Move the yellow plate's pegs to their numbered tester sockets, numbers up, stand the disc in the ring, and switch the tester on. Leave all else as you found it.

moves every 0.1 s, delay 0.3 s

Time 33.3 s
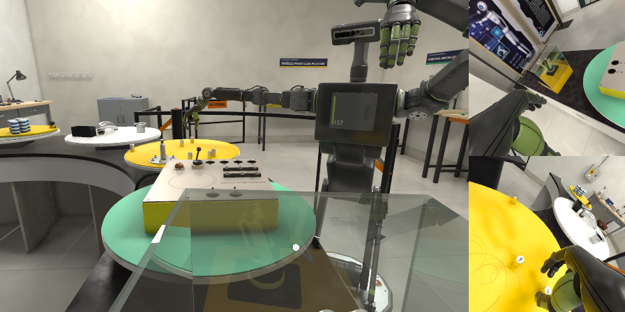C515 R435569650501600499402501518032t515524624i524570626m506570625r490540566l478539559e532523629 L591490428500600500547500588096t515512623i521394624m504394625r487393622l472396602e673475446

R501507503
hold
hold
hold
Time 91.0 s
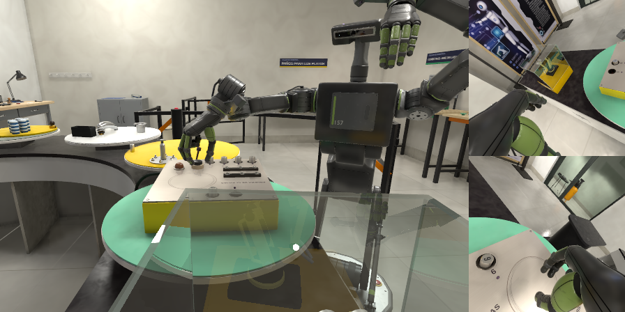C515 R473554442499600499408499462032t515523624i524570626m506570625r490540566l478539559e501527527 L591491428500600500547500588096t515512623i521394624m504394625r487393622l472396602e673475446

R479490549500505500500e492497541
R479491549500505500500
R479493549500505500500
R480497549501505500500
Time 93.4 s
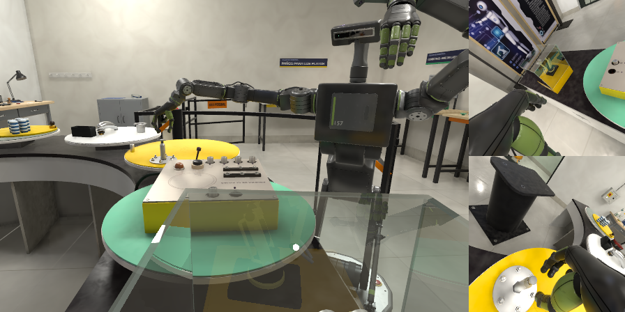C515 R415558569500600500400500504032t515523624i524570626m506570625r490540566l478539559e507517605 L591491428500600500547500588096t515512623i521394624m504394625r487393622l472396602e673475446

R484520537501503501500
R488516528
R492511519500501501500
R496506510
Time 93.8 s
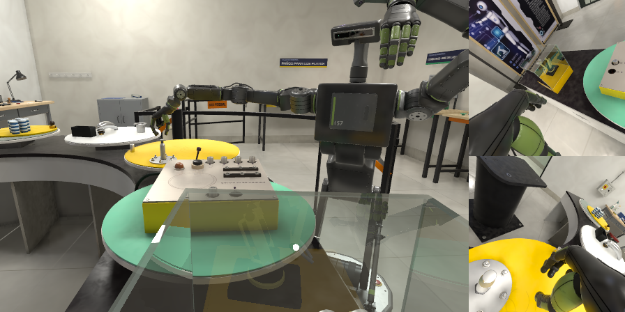C515 R406566588501600500400501510032t515523624i524570626m506570625r490540566l478539559e505519602 L591490428500600500547500588096t515512623i521394624m504394625r487393622l472396602e673475446

R499501504
hold
R502498500
R502498500500501500500
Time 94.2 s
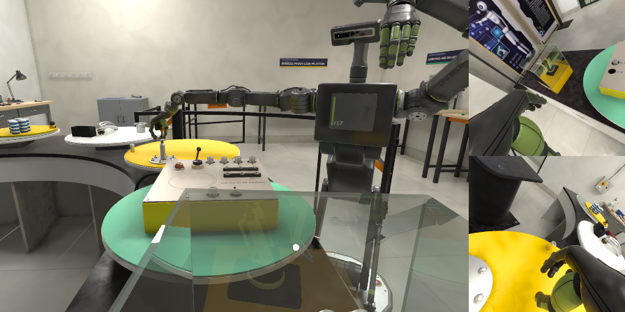C515 R401572598500600500401500511032t515523624i524570626m506570625r490540566l478539559e502521597 L591491428500600500547500588096t515512623i521394624m504394625r487393622l472396602e673475446

hold
hold
B498499501
B494495504
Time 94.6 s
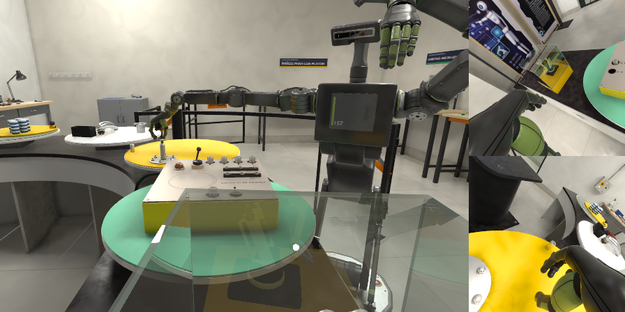C515 R401572598500600500401500512032t515523624i524570626m506570625r490540566l478539559e502522596 L591491428500600500547500588096t515512623i521394624m504394625r487393622l472396602e673475446

B487490509
B479485514
B472480519
B466475523
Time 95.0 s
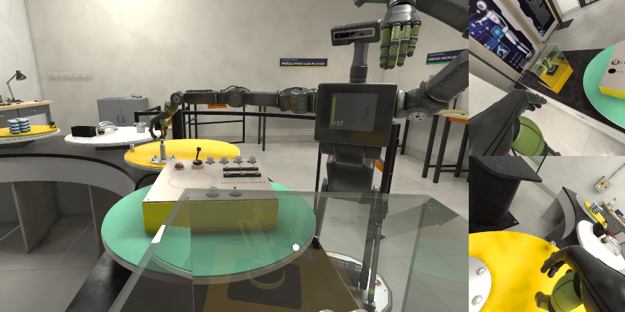C515 R401572597500600500401500512032t515523624i524570626m506570625r490540566l478539559e501522597 L592491428500600500546500589096t515512623i521394624m504394625r487393622l472396602e673475448

B460471526
B455468530
B451464533
B448462535
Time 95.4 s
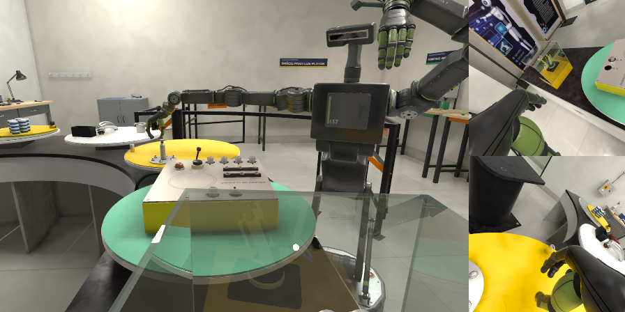C515 R396572600500600500400500506032t515523624i524570626m506570625r490540566l478539559e496522604 L596490441500600500542500591096t515512623i521394624m504394625r487393622l472396602e676475464

B446460536
B444458538
B443457539
B443457539
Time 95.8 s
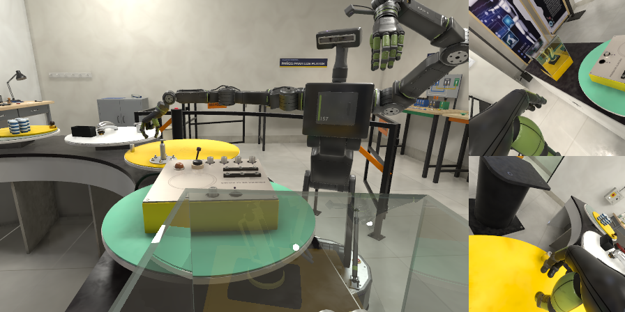C515 R388572602500600500400500497032t515523624i524570626m506570625r490540566l478539559e487522616 L602491464500600500533500595096t515512623i521394624m504394625r487393622l472396602e679475494

B444458538
B447460536
B450463534
B453466531
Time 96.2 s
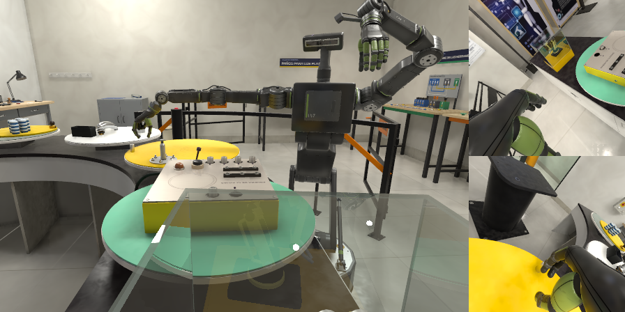C515 R377572605500600500401500485032t515523624i524570626m506570625r490540566l478539559e474522630 L605490492500600500522500598096t515512623i521394624m504394625r487393622l472396602e679475531

B457469529
B463472525
B468477521
B475482517
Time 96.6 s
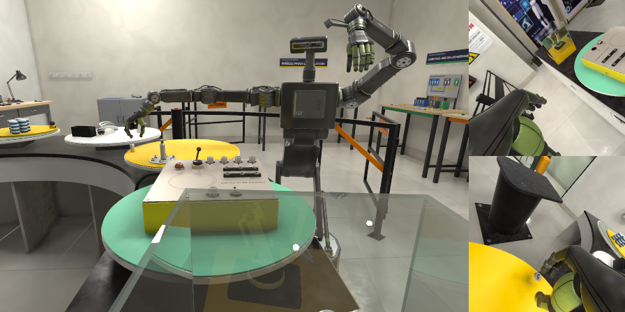C515 R367572606500600500403500475032t515523624i524570626m506570625r490540566l478539559e462522641 L606490517500600500511500599096t515512623i521394624m504394625r487393622l472396602e676475563

B482487513
B489492508
hold
hold
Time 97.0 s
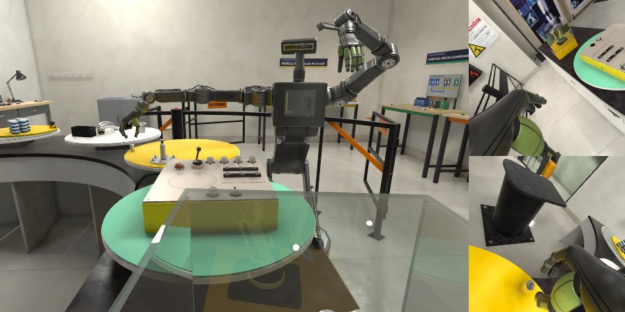C515 R361572606500600500405500469032t515523624i524570626m506570625r490540566l478539559e453522647 L605490533500600499505501600096t515512623i521394624m504394625r487393622l472396602e672475584

hold
hold
hold
hold
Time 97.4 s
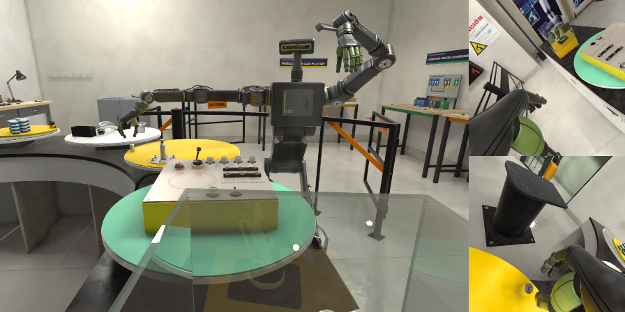C515 R360572605500600500405500467032t515523624i524570626m506570625r490540566l478539559e451521648 L605490536500600500503500600096t515512623i521394624m504394625r487393622l472396602e671475588

hold
hold
R502499500
R504505500
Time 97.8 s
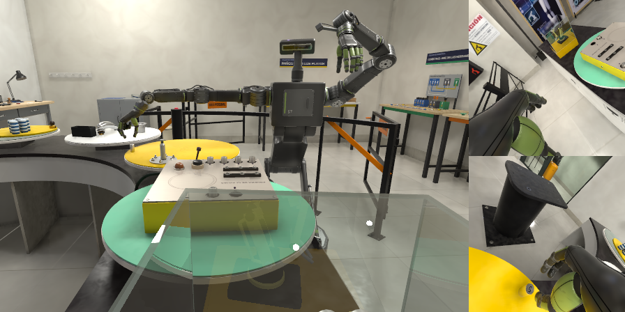C515 R360572605500600500405500467032t515523624i524570626m506570625r490540566l478539559e451522648 L605491536500600500503500600096t515512623i521394624m504394625r487393622l472396602e671475588

R507512500
R508518500
R508522499
R506520500
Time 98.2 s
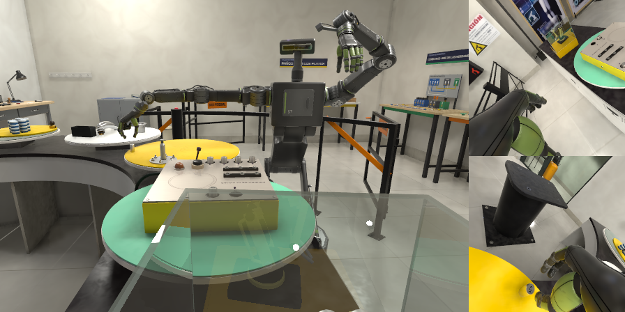C515 R360573605500600500405500467032t515523624i524570626m506570625r490540566l478539559e451522648 L605491536500600500503500600096t515512623i521394624m504394625r487393622l472396602e671475588

R503514500
R502506500
hold
hold
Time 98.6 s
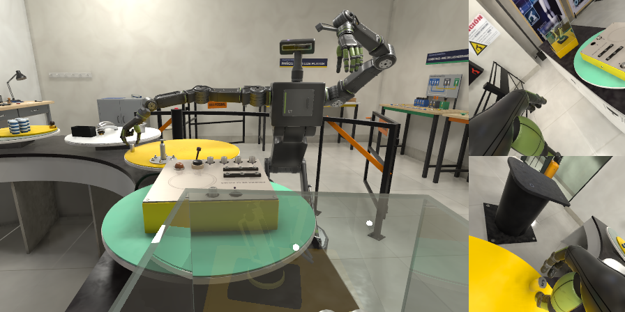C515 R363582605500600500405500467032t515523624i524570626m506570625r490540566l478539559e451521651 L605491536500600500503500600096t515512623i521394624m504394625r487393622l472396602e671475588

hold
L501499501
hold
R503498500
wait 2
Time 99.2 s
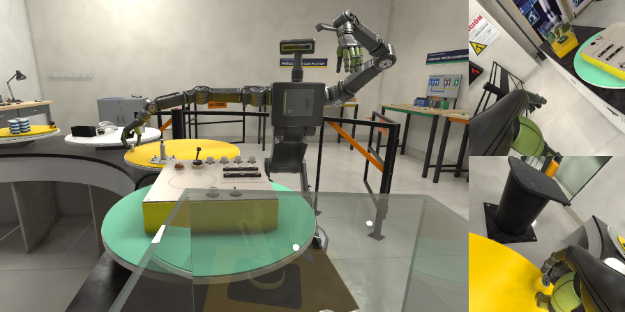C515 R363584605500600500405500467032t515523624i524570626m506570625r490540566l478539559e451521650 L605491536500600500503500600096t515512623i521394624m504394625r487393622l472396602e671475588

hold
Rt500510501i499493500m501490501
hold
Rt500504500i500493499m500495500
Rt500501499i500497499m500498499
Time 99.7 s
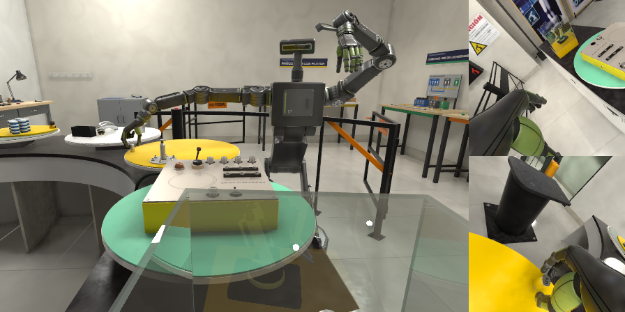C515 R363584604500600500405500467032t515523624i524570626m506570625r490540566l478539559e451521651 L605490536500600500503500600096t515512623i521394624m504394625r487393622l472396602e671475588

Rt500505498i500497499m499497498
Rt501510497i499496499m500495498r500500497l501500497
R501494500t501509498
R501485500t501509498i499496499m500495498
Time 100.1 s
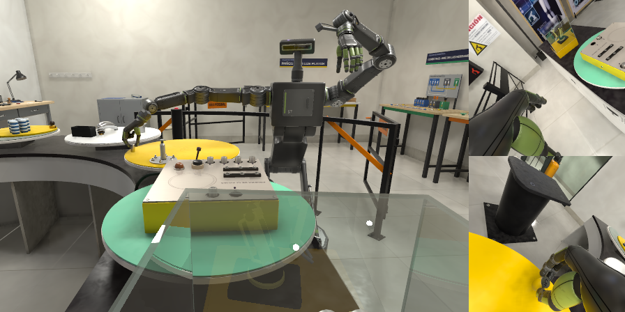C515 R363584604500600500405500467019t515529625i524563625m506563626r490540566l478539559e451521651 L605490536500600500503500600096t515512623i521394624m504394625r487393622l472396602e671475588

R504475497r500500497l501501497
R510465491500499500500
R518464481t500509497i500495498m500494498r500500497
R527470470500498500500t501511497i499494498r500500497l500500498
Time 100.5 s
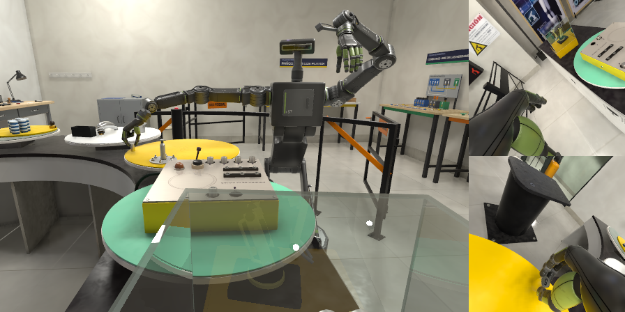C515 R363582604500600500405500467016t515532624i523562625m506563625r490540563l479539557e451521651 L605491536500600500503500600096t515512623i521394624m504394625r487393622l472396602e671475588

R533476462500496500500t501512496m500493497l500500498
R534478460500496500500r499501497l500500498
R534479460500496500500l500501498
R534480460500496500500
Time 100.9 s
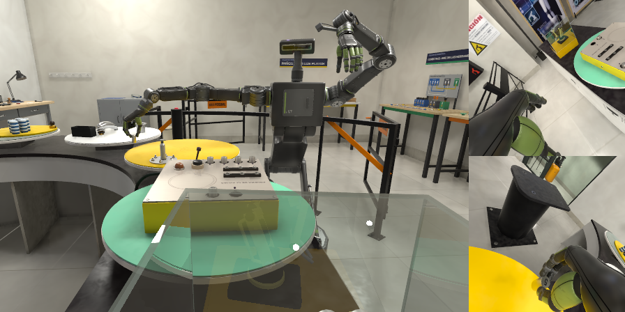C515 R370569596500600500406500466015t515532624i524562625m507562625r491540560l479540554e452518654 L605490536500600500503500600096t515512623i521394624m504394625r487393622l472396602e671475588

R534480460500495500500
R534480460499495500500r500502499l500501499
R534481460499495500500
R534483460500495499500
